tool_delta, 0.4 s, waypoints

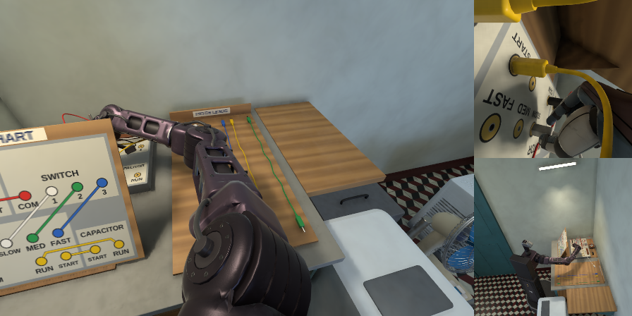R -458 423 424, -71 67 23, -34 -4 -94, 6, tips 12 27 104, 13 54 106, 6 38 54, -9 36 47, -18 35 43. Base. Head -80 42. Camera 484, 0 67 74, 100 0 0

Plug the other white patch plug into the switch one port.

R471501449500502500504t501496501i500503498m499498508r500498504l500499504 B499500500 E502500
